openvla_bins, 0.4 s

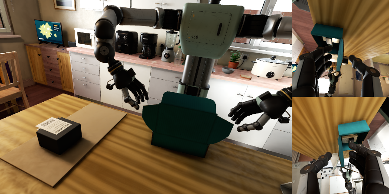R -28 20 621, 55 81 21, 31 -43 85, 45, tips 0 -32 145, 23 30 147, 0 30 146, -23 30 147. L 342 94 555, -69 57 44, -18 46 -87, 44, tips 0 32 145, 23 -30 146, 0 -30 147, -23 -29 147. Base. Camera 1313, 9 -90 -43

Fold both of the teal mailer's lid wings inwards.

146 156 135 128 129 129 41 128 134 128 128 123 128 128 123 128 128 123 128 104 148 142 128 130 129 36 128 122 128 128 138 128 128 135 128 128 135 128 128 128 128
